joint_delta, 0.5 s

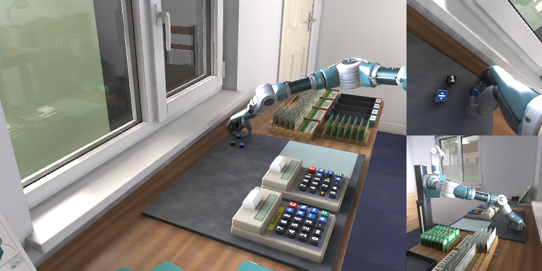R joints 80 50 -96 60 63 -46 49, 703 -405 770, 0 1 -100, 91 -40 0, 18, tips 17 24 107, 17 70 108, 6 44 74, -10 40 66, -21 39 59. Torso joints 595. Base. Camera 656 982 1413, 13 -90 -42, -99 -13 -1

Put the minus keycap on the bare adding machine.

R500500500500500500500490t501505500i502489500m500500500r500500500l500500500 B500500500
